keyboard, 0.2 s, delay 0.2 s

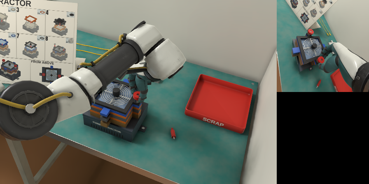R 33 587 615, 0 100 0, -35 0 94, 22, tips 14 27 124, 24 65 126, 6 63 125, -9 41 58, -21 40 53. Base. Camera 733, 4 69 73, 100 -6 0

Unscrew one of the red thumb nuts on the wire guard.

> s1 e16 z14 thumb 0 2 0 index 0 -1 0 middle 0 2 0 ring -1 0 2 little 0 -1 1
